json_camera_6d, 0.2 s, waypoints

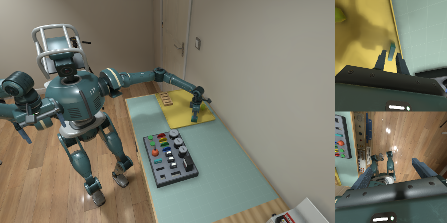R -450 75 701, -2 75 66, -73 44 -52, 110. L 197 28 1365, -2 75 67, -19 65 -74, 28. Base. Camera 984, 2 -75 -66
{"right": {"position": [-0.450, 0.075, 0.701], "rotation": [0.678, 0.497, -0.541, -0.735, 0.435, -0.520], "gripper": 0.110}, "left": {"position": [0.197, 0.028, 1.365], "rotation": [0.982, 0.138, -0.126, -0.186, 0.652, -0.735], "gripper": 0.028}, "base": [0.000, 0.000, 0.000]}

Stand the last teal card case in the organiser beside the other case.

{"right": {"position": [-0.450, 0.075, 0.701], "rotation": [0.678, 0.497, -0.541, -0.735, 0.435, -0.520], "gripper": 0.110}, "left": {"position": [0.197, 0.039, 1.373], "rotation": [0.982, 0.138, -0.126, -0.186, 0.651, -0.736], "gripper": 0.028}, "base": [0.000, 0.000, 0.000]}
